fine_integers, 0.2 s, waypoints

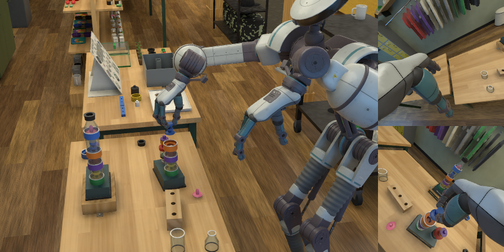R 661 -176 290, 0 0 -100, 100 5 0, 17, tips 22 37 153, 34 76 155, 9 74 154. L 662 458 503, 1 0 -100, -100 0 -1, 119, tips 22 14 152, 30 -130 154, 6 -130 154. Base. Camera 1311 1374 1123, -38 -81 -45, -90 43 -1
66094,-17619,29033,-21699,-22716,-102,1726,2196,3728,15323,3395,7565,15457,939,7423,15441,66213,45828,50261,-22141,22169,-62,11900,2154,1358,15193,2990,-12962,15359,580,-13014,15447,0,0,0

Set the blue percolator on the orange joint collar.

65948,-17735,27692,-21697,-22713,-91,272,2257,4534,15123,3320,7181,15353,911,6967,15271,66218,45829,50256,-22141,22170,-62,11900,2154,1358,15193,2990,-12962,15359,580,-13014,15447,-9,-5,-2
